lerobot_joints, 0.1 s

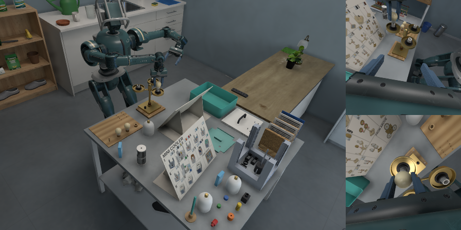R joints 104 7 -96 65 105 -92 -89, 525 -4 271, -2 1 -100, -56 -83 0, 40. L joints 67 86 -59 111 -41 68 -62, 394 263 310, 14 -81 -57, -99 -17 0, 99. Torso joints 366. Base. Camera 1527 -1063 1193, -48 61 -63, 74 67 8
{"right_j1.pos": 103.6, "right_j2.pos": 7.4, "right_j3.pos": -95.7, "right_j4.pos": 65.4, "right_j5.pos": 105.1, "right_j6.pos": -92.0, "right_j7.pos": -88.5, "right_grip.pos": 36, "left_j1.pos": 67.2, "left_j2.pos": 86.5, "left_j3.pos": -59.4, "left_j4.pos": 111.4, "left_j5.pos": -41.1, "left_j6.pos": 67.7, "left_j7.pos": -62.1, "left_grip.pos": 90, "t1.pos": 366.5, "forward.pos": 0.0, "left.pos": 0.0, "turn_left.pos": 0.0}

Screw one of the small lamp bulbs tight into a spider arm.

{"right_j1.pos": 104.2, "right_j2.pos": 6.8, "right_j3.pos": -97.1, "right_j4.pos": 65.0, "right_j5.pos": 105.5, "right_j6.pos": -91.9, "right_j7.pos": -60.2, "right_grip.pos": 28, "left_j1.pos": 67.1, "left_j2.pos": 86.4, "left_j3.pos": -59.5, "left_j4.pos": 111.3, "left_j5.pos": -41.1, "left_j6.pos": 67.6, "left_j7.pos": -62.2, "left_grip.pos": 90, "t1.pos": 367.0, "forward.pos": 0.1, "left.pos": 0.1, "turn_left.pos": 0.0}
